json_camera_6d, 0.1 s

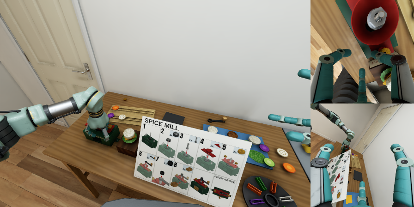R 314 14 308, -86 -26 43, 50 -62 61, 142, tips 0 -82 147, 71 41 147, -71 41 147. L -274 156 682, -10 75 65, 29 -61 74, 58, tips 0 33 145, 34 -19 147, -33 -20 146. Base. Camera 668, 0 -77 -63
{"right": {"position": [0.314, 0.014, 0.308], "rotation": [-0.108, -0.738, -0.666, 0.497, -0.620, 0.607], "gripper": 0.142, "thumb": [0.000, -0.082, 0.147], "index": [0.071, 0.041, 0.147], "middle": [-0.071, 0.041, 0.147]}, "left": {"position": [-0.274, 0.156, 0.682], "rotation": [-0.954, -0.257, 0.156, 0.285, -0.610, 0.740], "gripper": 0.058, "thumb": [0.000, 0.033, 0.145], "index": [0.034, -0.019, 0.147], "middle": [-0.033, -0.020, 0.146]}, "base": [0.000, 0.000, 0.000]}

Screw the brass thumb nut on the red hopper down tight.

{"right": {"position": [0.314, 0.014, 0.308], "rotation": [-0.109, -0.738, -0.666, 0.497, -0.620, 0.607], "gripper": 0.142, "thumb": [0.000, -0.082, 0.147], "index": [0.071, 0.041, 0.147], "middle": [-0.071, 0.041, 0.147]}, "left": {"position": [-0.277, 0.151, 0.689], "rotation": [-0.954, -0.257, 0.151, 0.282, -0.612, 0.739], "gripper": 0.065, "thumb": [0.000, 0.043, 0.147], "index": [0.033, -0.019, 0.147], "middle": [-0.034, -0.020, 0.146]}, "base": [0.000, 0.000, 0.000]}
